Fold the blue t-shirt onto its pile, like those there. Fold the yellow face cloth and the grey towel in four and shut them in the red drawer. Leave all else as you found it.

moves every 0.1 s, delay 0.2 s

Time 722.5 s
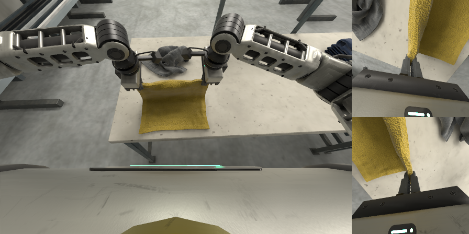C562 R529589336499595531495469595004e597548294 L466590330498595531504531405005e398535292 E500562

R501504489506500500500 L501504489506500500500
R500505489506500500500 L501505489506500500500
R500506489506500500500 L500506489506500500500
R501506489506500501500 L500507489506500500500
R501507488506500501500 L501507489506500501500e499505499
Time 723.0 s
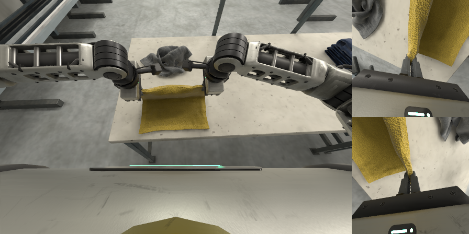C562 R529591330499591541495459591004e600551291 L466591324498591541504541409005e396537290 E500562

R501508489506500500500 L501507489506500501500e501504500
R501508490506500500500 L501508489506500500500
R500508490506500500500 L500509489506500500500
R500508490506500500500 L500508490506500501500
R501508490506500500500 L500508490506500501500
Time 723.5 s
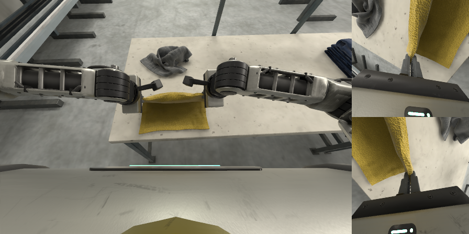C562 R530595324498586550496450586004e602554287 L467596318498586551504551414005e396541289 E500562

R501508490506500500500 L501508490505500500500
R501508491506500500500 L500508490505500500500
R501508491505500500500 L500508490505500500500
R501509491505500501500 L500509490505500500500
R500509491505500501500 L501509491506500501500
